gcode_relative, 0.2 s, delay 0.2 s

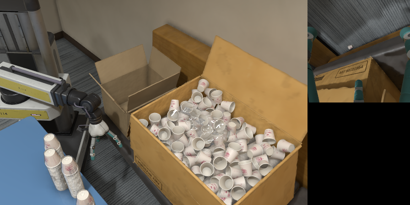R 274 470 148, 26 17 -95, -88 46 -16, 142, tips 0 -82 147, 71 41 147, -71 41 147. Camera 1126 744 1289, -72 -3 -70, -5 100 1

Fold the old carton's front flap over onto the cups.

G91 G1 X-11.4 Y17.7 Z-0.9 A0.4 B1.2 C0.1 S142.1
